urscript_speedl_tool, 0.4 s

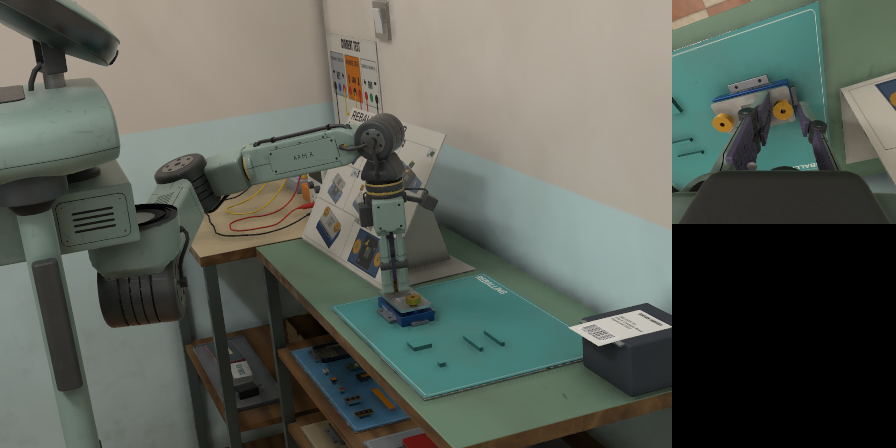R 37 582 1673, 0 100 0, -6 0 100, 35. Camera 638, -3 27 96, 99 11 0

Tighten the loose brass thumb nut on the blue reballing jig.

speedl(in_tool([0.000, 0.001, -0.058, -0.04, -0.05, -0.09]), a=5)
rq_move(106)
